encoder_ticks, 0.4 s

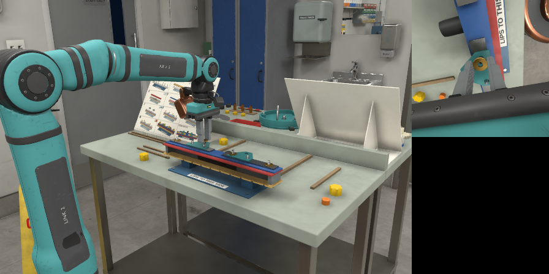R joints 12 -10 109 0 81 -87, 542 -101 123, 0 0 -100, -97 26 0, 24. Base. Camera -461 -635 477, 85 44 -30, 46 -89 -3
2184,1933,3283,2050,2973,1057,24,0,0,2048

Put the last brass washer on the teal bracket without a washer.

2183,1933,3303,2050,2953,1057,1,0,0,2048
